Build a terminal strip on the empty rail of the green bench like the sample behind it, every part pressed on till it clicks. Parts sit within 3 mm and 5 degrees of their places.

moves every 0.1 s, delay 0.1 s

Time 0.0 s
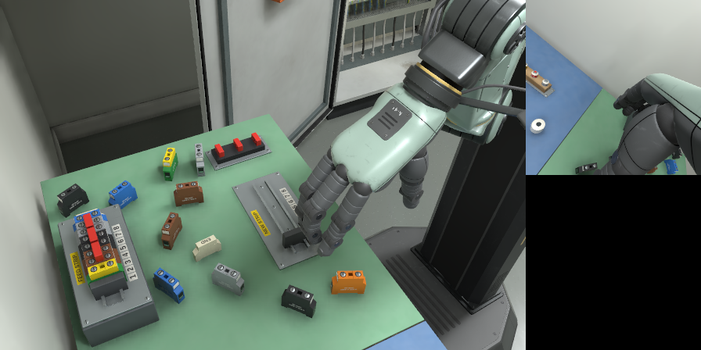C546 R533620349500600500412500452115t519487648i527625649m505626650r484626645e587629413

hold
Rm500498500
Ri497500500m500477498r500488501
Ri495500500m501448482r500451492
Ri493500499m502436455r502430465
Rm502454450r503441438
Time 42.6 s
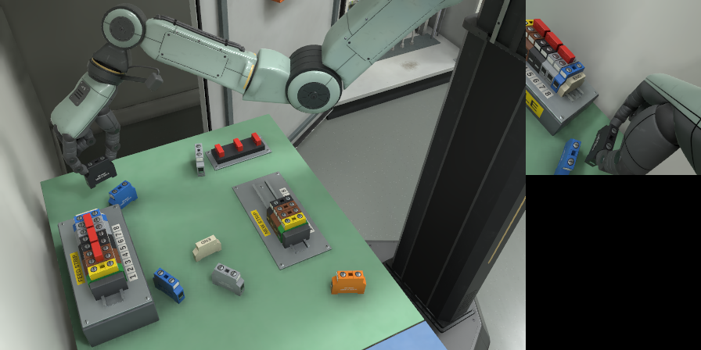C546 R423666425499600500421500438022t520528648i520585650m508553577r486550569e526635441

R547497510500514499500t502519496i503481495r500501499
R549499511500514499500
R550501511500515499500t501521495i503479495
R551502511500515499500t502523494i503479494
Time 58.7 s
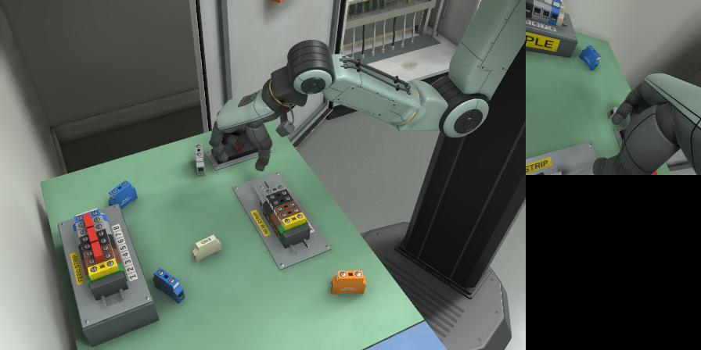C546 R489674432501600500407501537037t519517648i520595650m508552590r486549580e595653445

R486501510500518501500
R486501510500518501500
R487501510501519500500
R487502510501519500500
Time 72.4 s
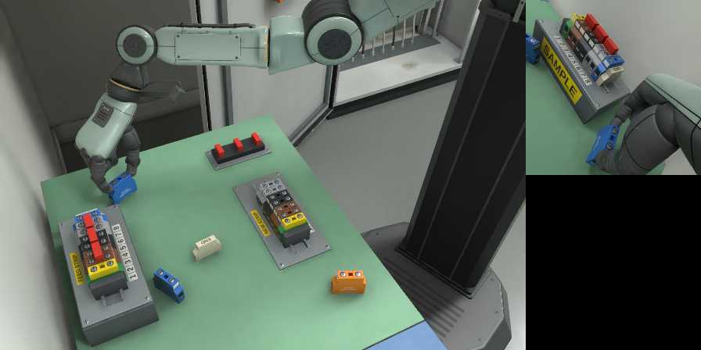C546 R431676423500600500437500423021t519528648i520585649m508552580r487549571e531613450

R523486501500504500500m500501497r500501497
R526489501500505500500
R528490501500505499500
R532492502500506499500m500501499r500502499
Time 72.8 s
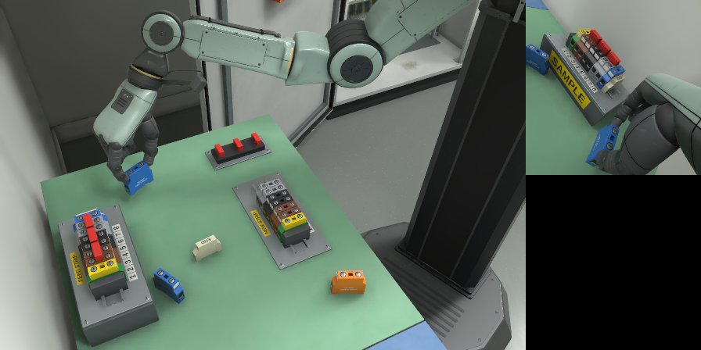C546 R443669423499600500431500428022t519528648i520585649m508553576r487550568e545628450

R536493502500507499500
R540494502500507499500
R544496503500508499500
R548498503500509499500
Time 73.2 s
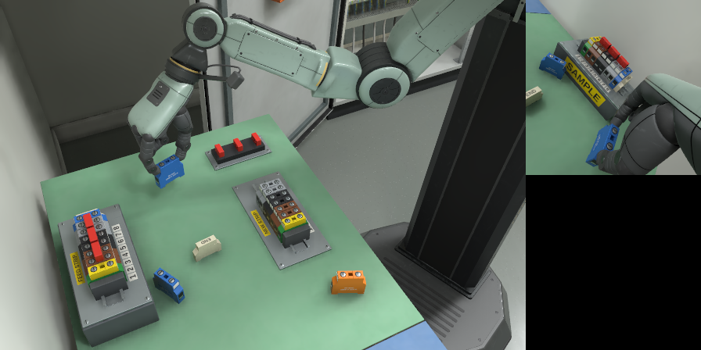C546 R460666424499600500423499436022t519528648i520585649m508554576r487552567e561640449

R551499503500509499500
R553500504500510499500
R554501504500510499500
R552502503500509499500
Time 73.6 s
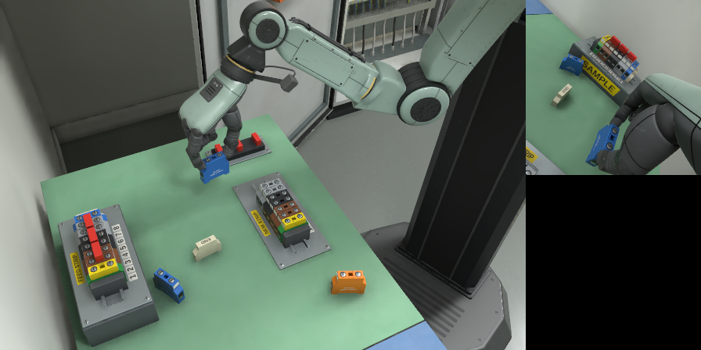C546 R483666425499600500414499448022t519528648i520585649m508554576r487552567e583650449

R547502503500509498500
R540502503500508498500
R528502502500505499500
R517502500500503499500
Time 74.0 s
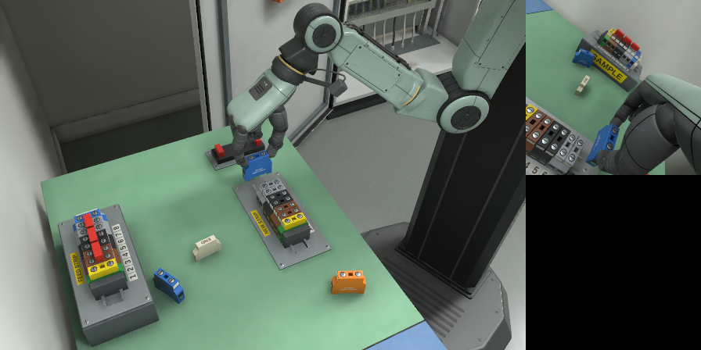C546 R500666426500600500409499458022t519528648i520585649m508554576r487552567e597653449

R507502500
hold
hold
hold
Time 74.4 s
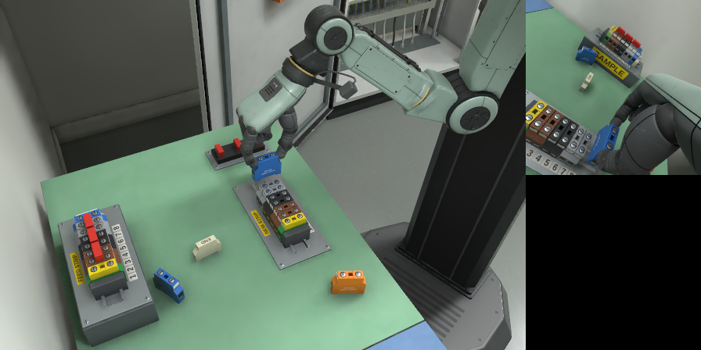C546 R503667426500600500408500460022t519528648i520585649m508554576r487552567e602654449

R498511498502500496500t503528492i504472492
R495522496504500493500t503530491i504471491
R495527496503500494500
R497525498502500496500
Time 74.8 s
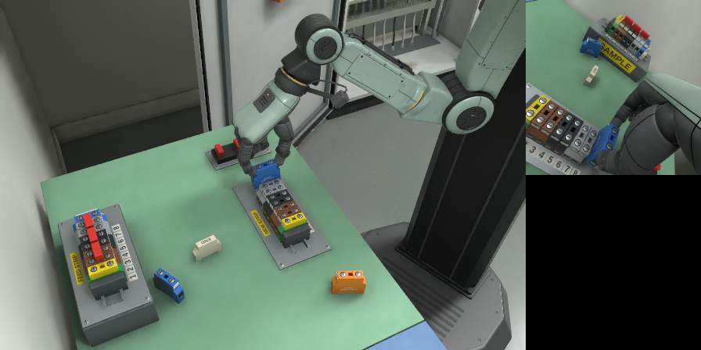C546 R502673426507600503409508460022t519528648i520585649m508554576r487552567e599653449

R499517499
R501509500t503528492i504472492
R503505500
R503502501t503527493i504474493
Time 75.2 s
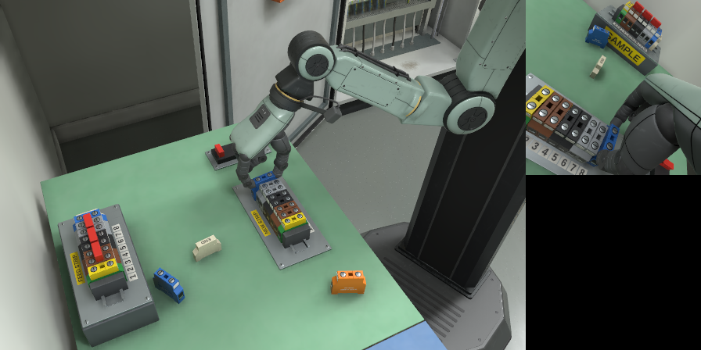C546 R502680425509599504409510460022t519528648i520585649m508554576r487552567e601653449

R504501502499500503500
R505502502497500507500t503525493i504475493
R504504501497500507500t503524494i504476494
R503506501498500505500t502523494
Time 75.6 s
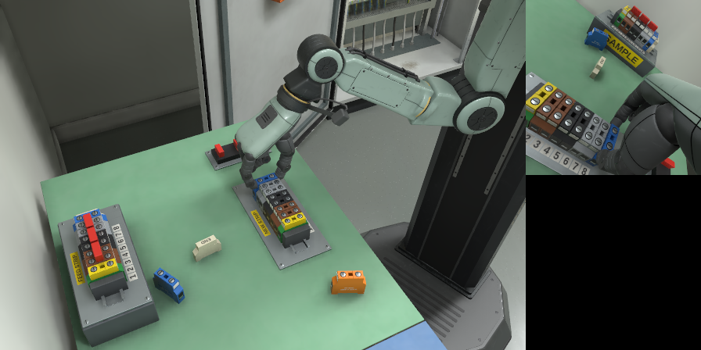C546 R503681426503600501408503460022t520529648i520585650m508554576r487552567e605654449

R501511500
R500515500
R500517500t502525493i504474493
Rt502530491i504471491
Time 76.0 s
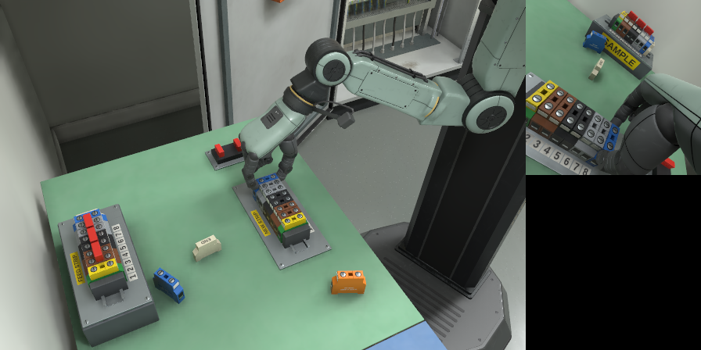C546 R503682426499600500408499460022t520528648i520584649m508554576r487552567e610654450

R500510500t503533490i505468490
R500504500t503534489i505467489
R500499500t503535489
R501496500
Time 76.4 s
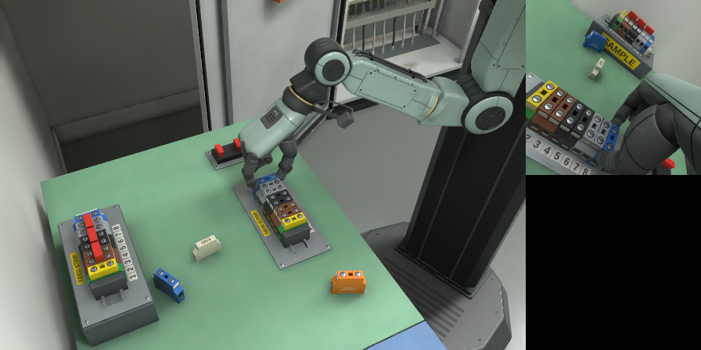C546 R503682426500600500408500460022t520528648i520584649m508554576r487552567e609654450

R501496500t503533490i505469490
Rt503530491i505472491
Rt502526493i504475493
Rt502523494i504477494
R500497500t501517496i502483496
R500498500t501506499i501494499
R500499500t500501500i500501500
R500498500t500500499
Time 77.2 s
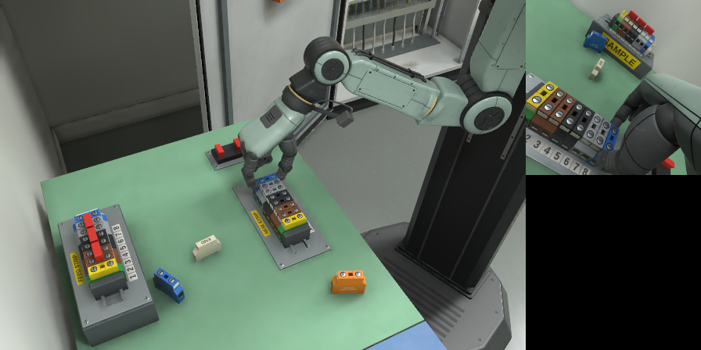C546 R503681426500600500408500460023t520527648i520585650m508554576r487552567e609654450

R500495500t500500499i500501500
R500488500
R500483499t500498500i500502500
R495485493t500492501i500507500m500499504r500498503
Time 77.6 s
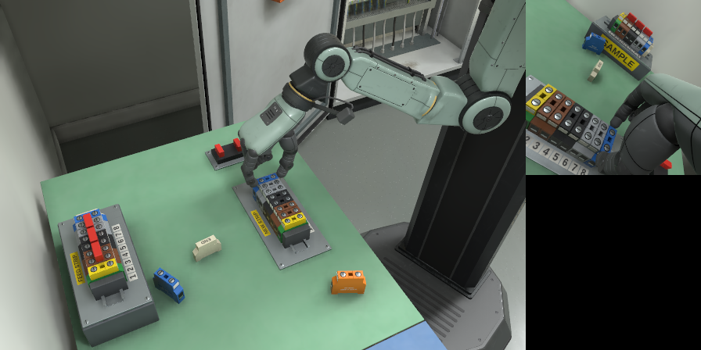C546 R503679426500600500408500460025t520526648i520587650m508554576r487552567e608654450

R489491486500499500500t500496501i500504500m500499507r500497507
R481497477500497500500t500497500i500503500m500500507r500497508
R476501471500497499500m500500507r500499507
R474502468500497500500i499500500m500500506r500499505
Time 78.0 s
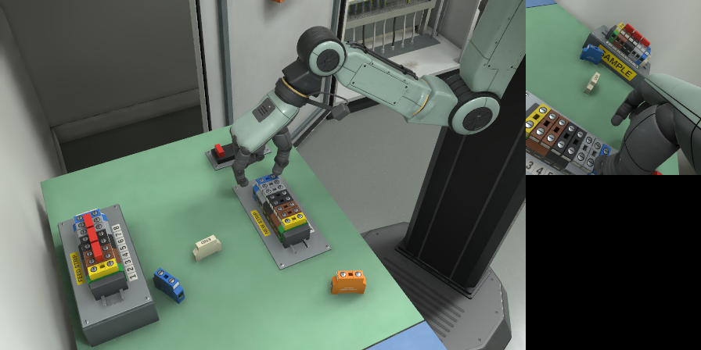C546 R498674420500600500409500458032t520521649i520592650m508553582r487549574e601653448

R474504468499496500500m500499505
R474505468499496500500r500500502
R474506468500497501500m500500502
R474506468500497501500
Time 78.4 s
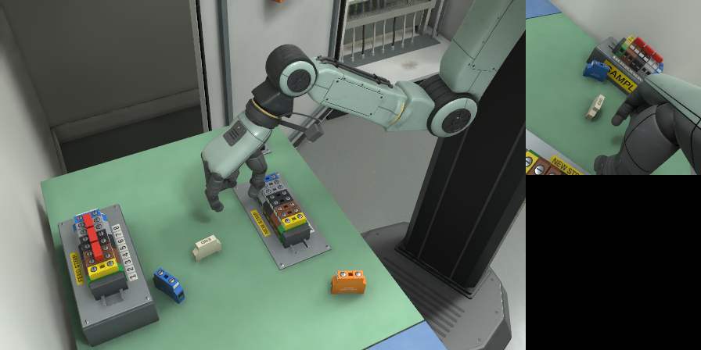C546 R487676406501600500412501453032t520521648i519592650m508552588r487548579e587651444

R475506469500497501500
R480505476499497501500
R487504484499498501500
R494503493
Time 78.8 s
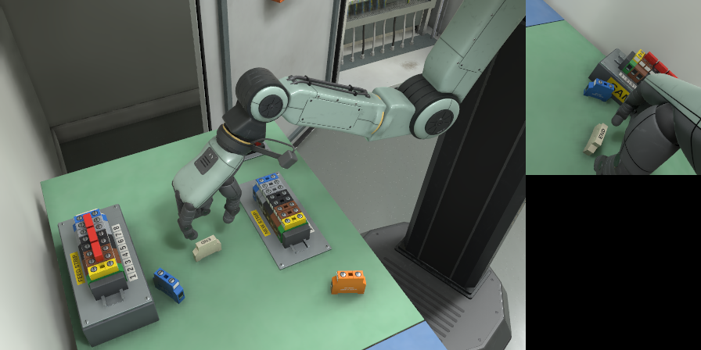C546 R476678393501600501414501449033t520521648i519592650m508553589r487549579e577647438

hold
hold
hold
R500505500t500501500i500498500
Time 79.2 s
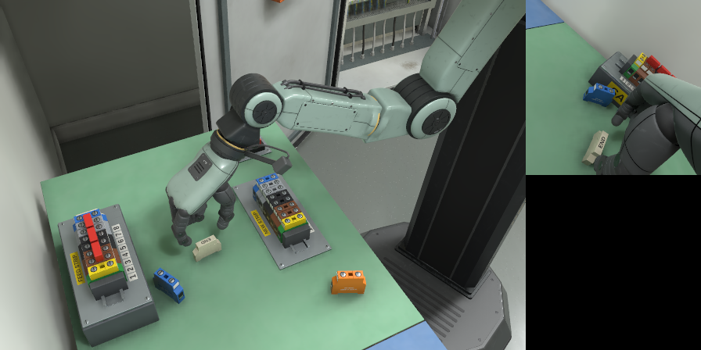C546 R474679391500600500414500448033t520521648i519592650m508553589r487549579e575646437

R500510500t500503500i501496500
R501513500t501512499i502488499m500500497r500500498
R501513500t500502500i500498500m500500501r500500501
R500509500t500502500i500498500m500500501r500500501
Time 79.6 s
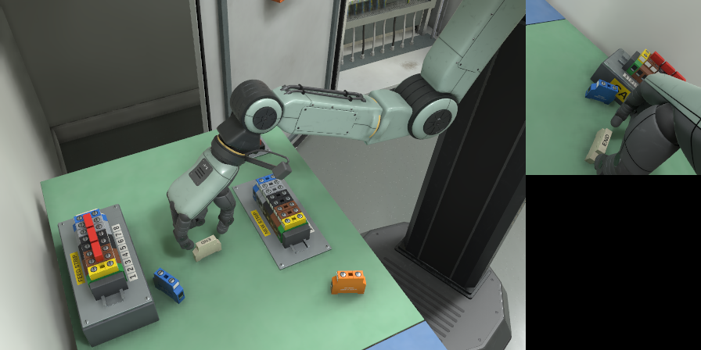C546 R474683391500600500414500449026t520525648i520587650m508553589r487549579e576646438

R500505500t499501501i499503501
hold
R500500500t500503500
Ri500497500
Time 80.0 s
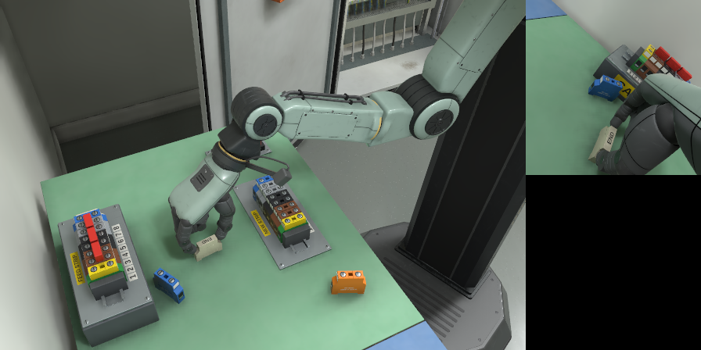C546 R474686391500600500414500449023t519528649i520588650m508552589r487549580e577647438

Rt501509498i501489498m500500498r500500498
Rt500501500i500497499m499500500r500499500
R500498500t500501500i500497499
R500491500t501511498i502487498m500500499r500500498
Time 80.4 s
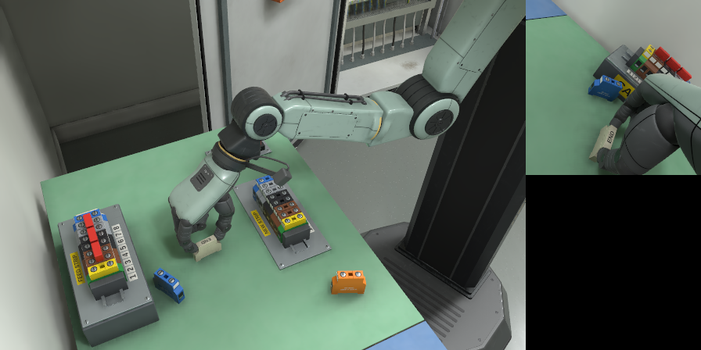C546 R474685391500600500414500449019t520530648i520584650m508552589r487548579e577647438

R501482501t502522494i503477494m501500496r500500496
R505477508500501500500t502527492i504474492
R510475516m500500496r500500496
R517477526500502499500t502527492i504474492m500500496
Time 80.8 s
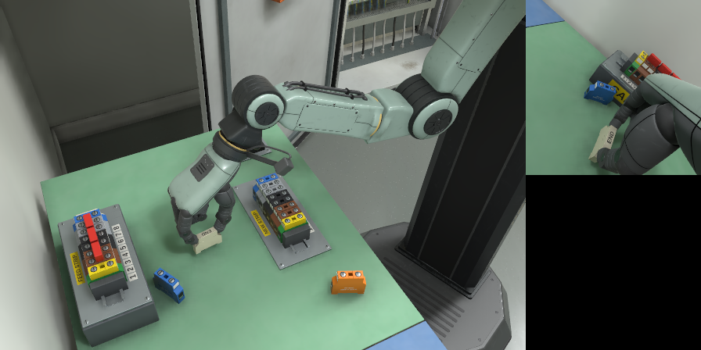C546 R476677394500600500414500449017t520531648i520582650m508552585r487548576e578647439

R523481534500503499500t503527492m500500496r500500497
R525485537500503500500m500500496r500501497
R524488538500503499500
R524491537500503499500t503526492i504475492m500500496r500501497
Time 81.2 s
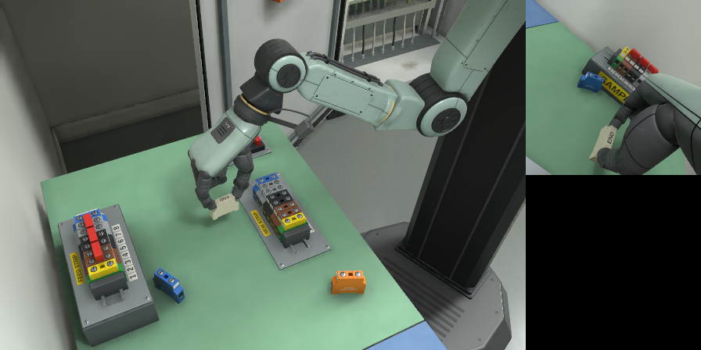C546 R486669408499600500412499453017t519531648i520582650m508553580r487549572e587651445

R524494537501504499500
R524497538501504499500t503525493i504476493m500501497r500501498
R524500536501503499500
R519505528m500501499r500502499
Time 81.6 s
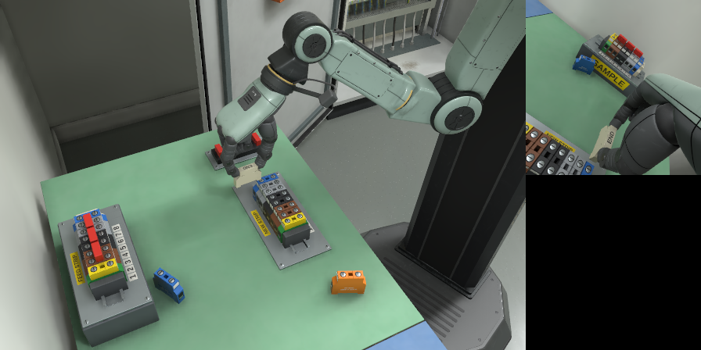C546 R495667422499600500410499457017t519531648i520582650m508553577r487550569e594652448

R513509519501501499500
R506508510500501499500t503524493i504477493r500501499
Rt502523493
Rt503523493
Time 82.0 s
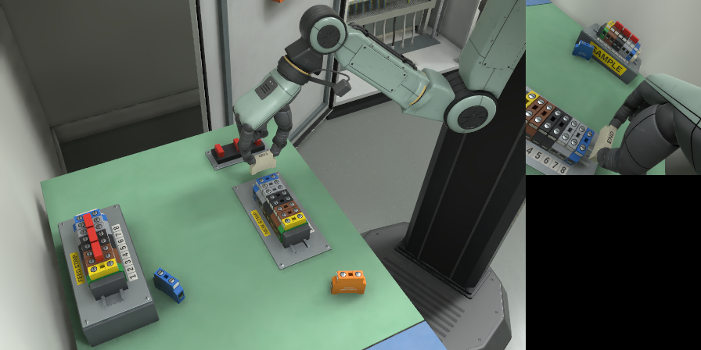C546 R501669431500600500409500459017t520531648i521582650m508554576r487551568e602654450

Ri502477493
R500501500501501499500
R498511498502502496500
R495521496503503492500t503524493i504476493
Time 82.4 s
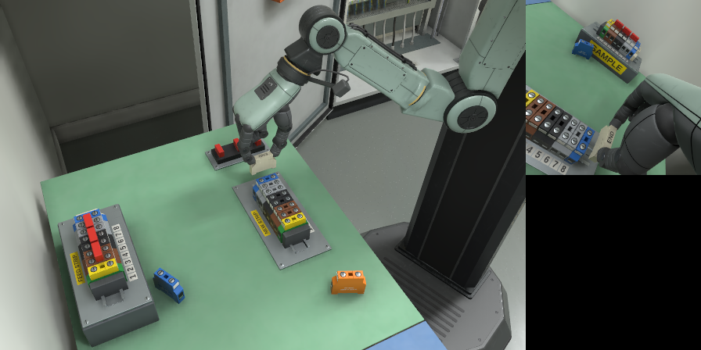C546 R501670431501600500408501460017t520531648i520582650m508554576r487551568e601654450

R495526496503503493500
R497525497503501496500
R500518499502500498500
R501510499
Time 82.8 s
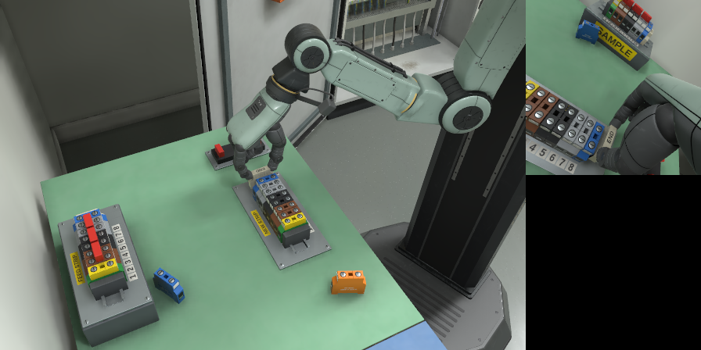C546 R500681430511599505408512463017t521531648i520582650m508554576r487551568e599653449

R502504500
R503502501499500501500
R504501502498500504500
R505502502497500506500
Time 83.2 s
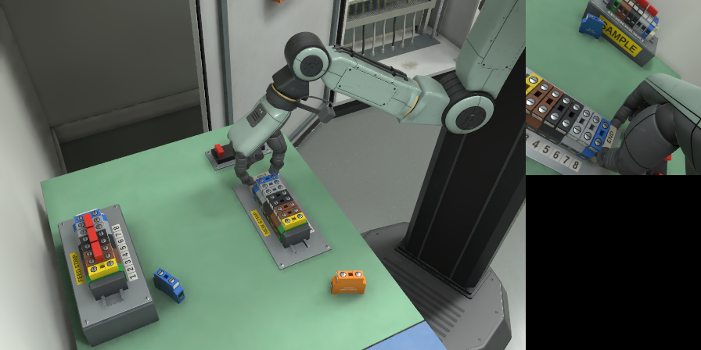C546 R500683430511599504408512463017t521531648i520582650m508554576r487551568e600653449

R504504501497500506500
R503507501498500505500
R501510500
R501514500
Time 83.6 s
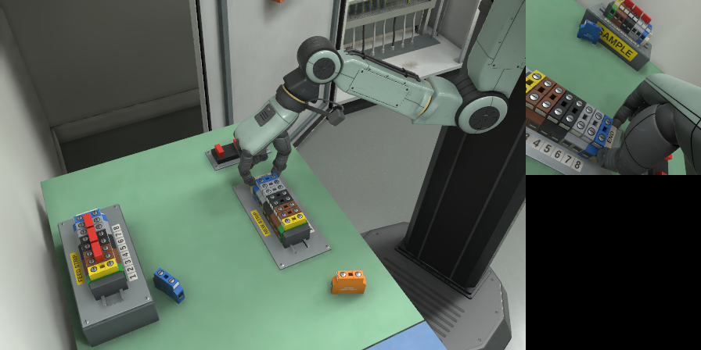C546 R501684430502600501407502463017t521531648i520582650m508554576r487551568e608654450

R500515500t501524493
Rt502526492i504474492
R501508500t502528492i504473492
R501502500t503530491i505472491
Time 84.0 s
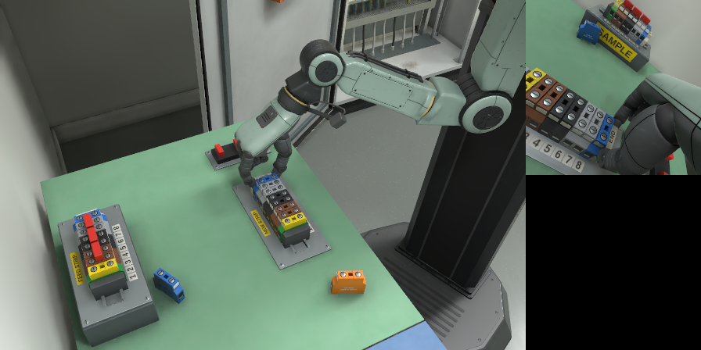C546 R501685430500600500407500463017t520531648i520581649m508554576r487551568e609654450

R500497500i505471490
R500494500t503529491i505472491
Rt502527492i504473492
R501495500t501525492i503475492
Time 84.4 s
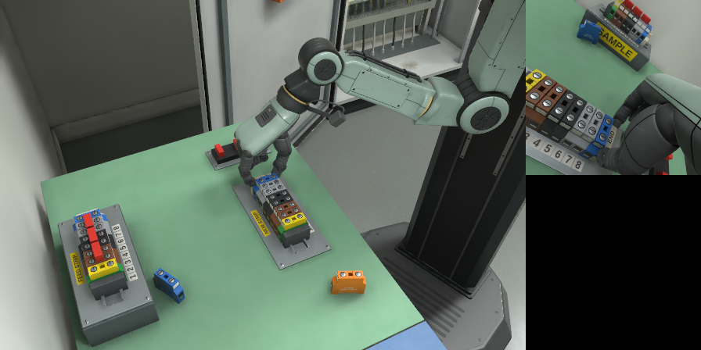C546 R501684430502600501407502463017t520531648i521582650m508554576r487551568e608654450

Rt501523493i503477493
Rt501519494i503480494
Rt501514497i502485497
R500497501t500505499i500495499
Rt499500500i499500500
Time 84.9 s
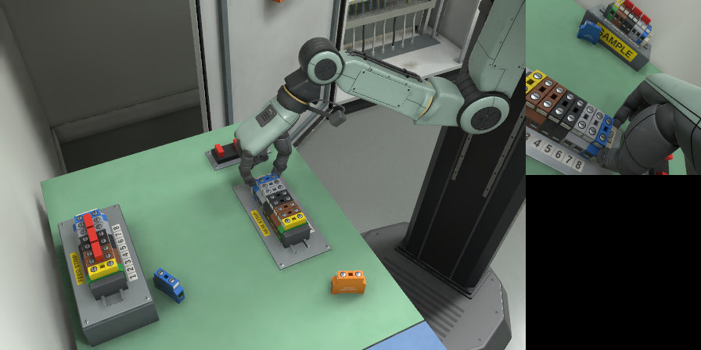C546 R501684430501600500407502463018t520531649i520582650m508554576r487551568e608654450

Rt500500499i500501500
R500495500
R500491500t500499500i500500499
R500488501t500497500i500502499
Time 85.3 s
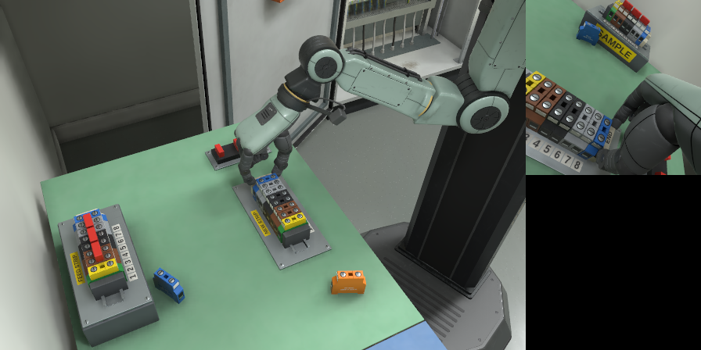C546 R501683430501600501407501463021t520529648i520584650m508554576r487551568e608654450

R497490508499500500500t500493500i500507500m500499504r500499503
R494494516499500501500t500492500i500508500m500499507r500498507
R490499525499500502500i500505500m500500507r500497508
R486501531499500503500i500502500m500500507r500498508
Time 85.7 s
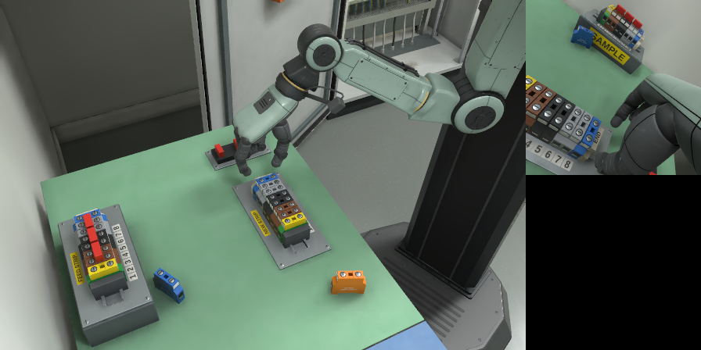C546 R500679434500600500407500463029t520523648i520590650m508553580r487550571e605654450

R484503534499499503500m500500507
R485504535500499503500r500500503
R485504535500500503500
R486505534499500503500t500502500i500499500r500500501
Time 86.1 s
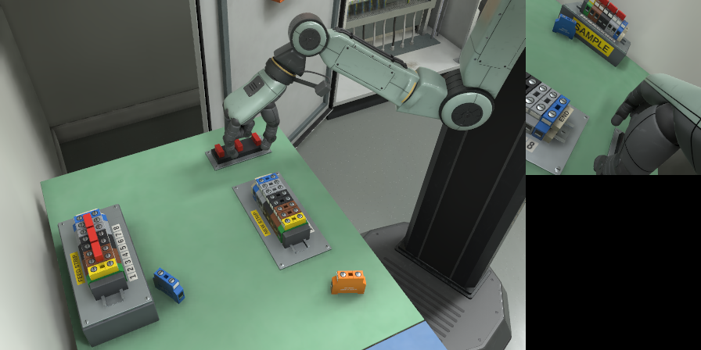C546 R493680448496600498408496462033t520520648i520592650m508553588r487548579e601654452

R488505527t500505500i500496500
R492504517500500501500t500509500i500492500
R496502508t499511500i500490500
R499500502t500510500i501489500
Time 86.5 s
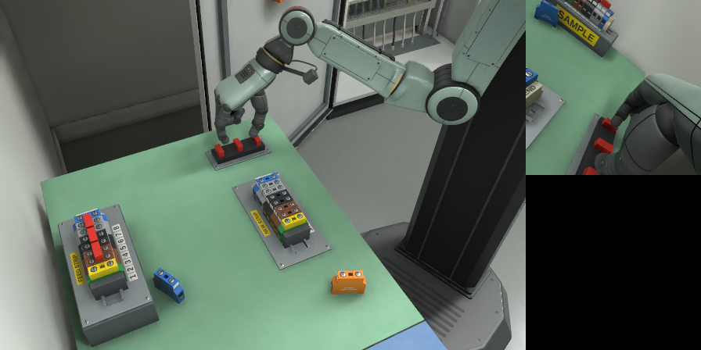C546 R488682460493600497408493461026t520525648i520588650m508553589r487548580e597653455

Rt500506499i501493499r500500499
Rt500498500i500501500r500501500
Rt500499501i500500501
Rt500502500i500498500
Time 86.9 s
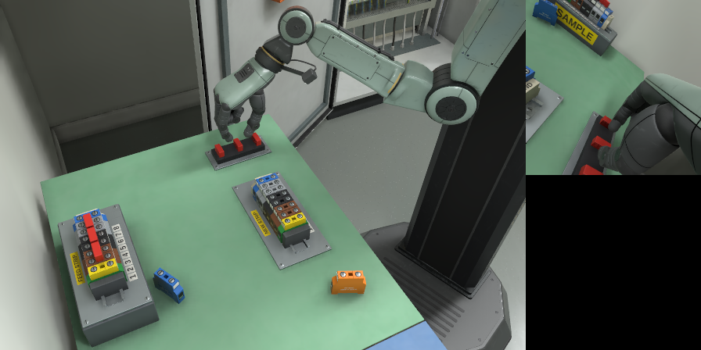C546 R488682461493600497408492461015t519532648i520580650m508553589r487549579e596653455

Rt502518495i503483495m500500498r500500498
R500504500t500501500i500499500m500500501r500499500
R500510500500500501500t500503500i500498500m499500500
R500512500t500507498i500494498m500500497r500500497
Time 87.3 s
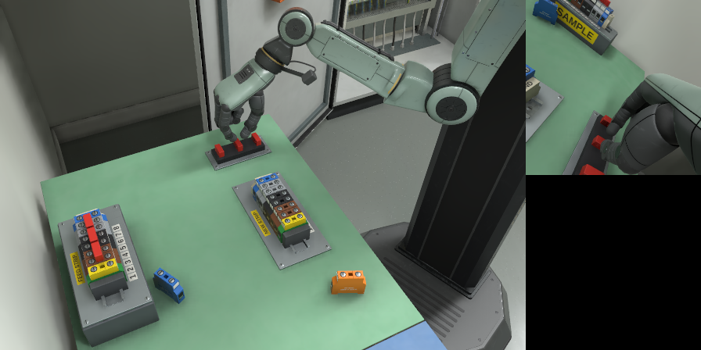C546 R488684461493600497408492461005t520539648i521574649m508553589r487548579e597653455

R500509500t500499500i500501500m500500501r500500501
R500506500t500501500i500499500m500500499r500500499
R500504500t500497501m500500497r500501497
Rt500501500r500500496
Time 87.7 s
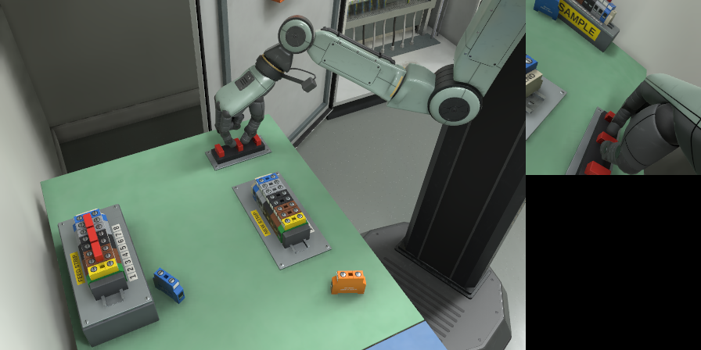C546 R488687461492600497408492462001t520541647i522571648m508553587r487549577e598653455

Rt500503500i500498500m500500496r500500497
Rt500504499i500497499m500500496r500501497
Rt500505499i500495499r500501497
Rt501506499i501494499m500500496r500501497
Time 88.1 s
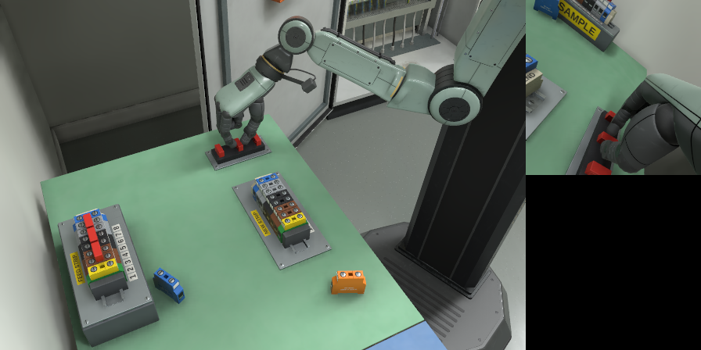C546 R488687461492600497408492462000t520542647i522570648m508553582r487549573e598653455

Rt501507498i501493498m500500496r500501497
Rt500508498i501492498r500501497
R501494500t500509498m500501497
R501484500r500501498
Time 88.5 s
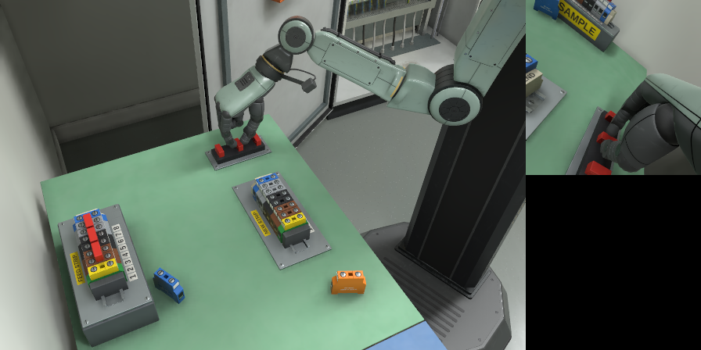C546 R488687461492600497408492462000t520543647i522569649m508553578r487551569e598653455

R502477495500501500500t501509497i501491497
R506475486t501510497i501490497
R512478474i502490497
R516481464500501499500
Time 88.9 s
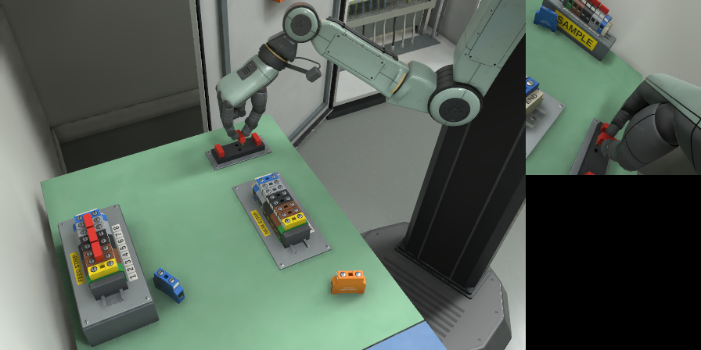C546 R491676455492600497408492462000t519544648i522569649m508554576r487551568e599653454

R519485458
R519489458500501500500
R519494459
R519496459499501500500
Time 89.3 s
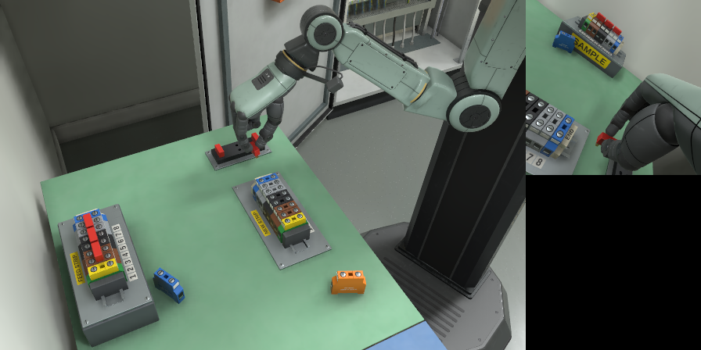C546 R498671438492600498407492464000t519544648i522569649m508554576r487551568e605654451

R519498458499501500500
R519499458499501500500
R519500458
R519500458500501499500
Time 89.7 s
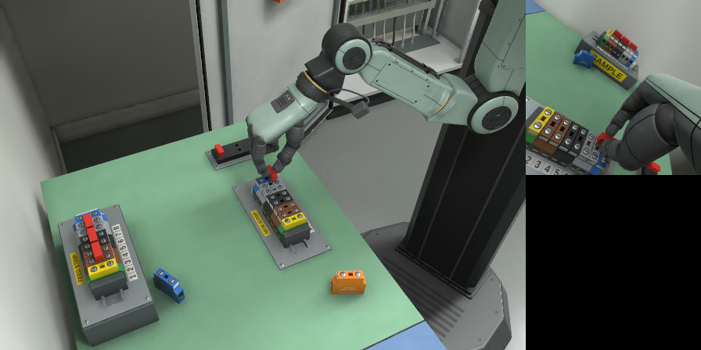C546 R506670420492600498406492466000t519544648i522569649m508554576r487551568e612654450

R516500465
R512501475499500500500t502509498
R507501486
R502500495
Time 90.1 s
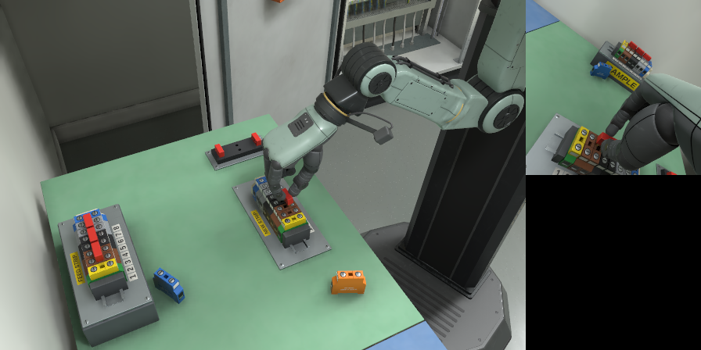C546 R513671406492600498406492467000t520544648i522569649m508554576r487551568e615654451

R500500499
hold
Rt502510497i501489497
R500503500499501502500
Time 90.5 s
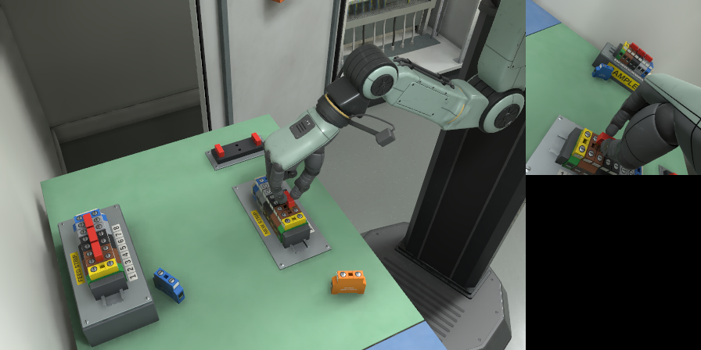C546 R513671405493600497406492467000t520544648i522570649m508554576r487551568e615654451

R500507501498501505500
R500508501498501504500
R500506501499501502500
R500505500
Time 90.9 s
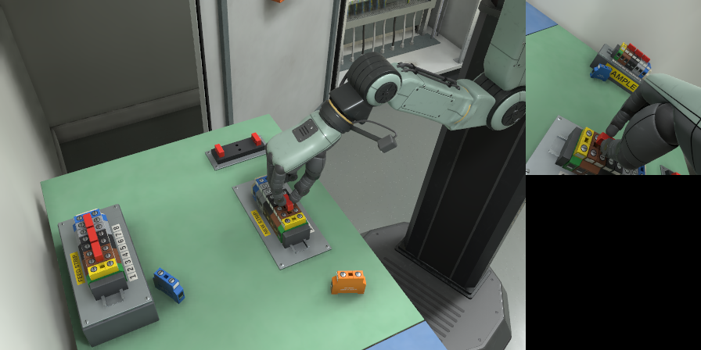C546 R512673405488599495406487468000t520544648i522569650m508554576r487551568e619654452

R500506500
R500504500
hold
hold
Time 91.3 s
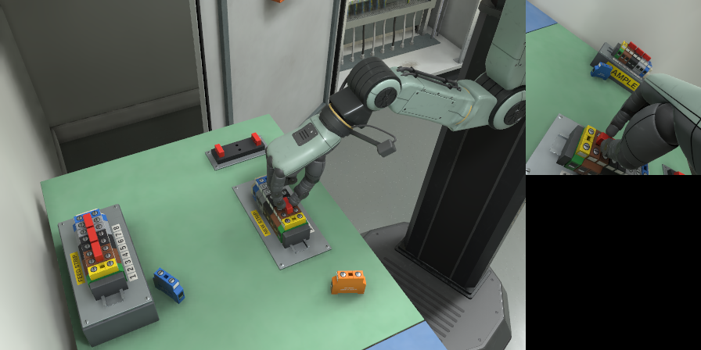C546 R512675405487599495406486469000t520544648i522569650m508554576r487551568e620654453

hold
R500502500500501500500t502513496i502486495
R500503500500503500500t504523491i505476490m500500501r500500501
R500503500t505528488i506472486
